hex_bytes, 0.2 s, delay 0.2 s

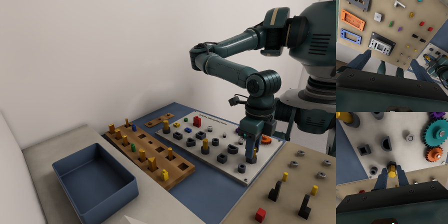R 222 370 447, 0 100 1, 73 -1 68, 26. L 416 149 246, 0 100 0, -83 0 56, 110. Base. Camera 420, -4 44 90, 100 8 0

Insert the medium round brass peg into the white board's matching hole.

83A7D46A58058007E3C28800800800800800800000800800800
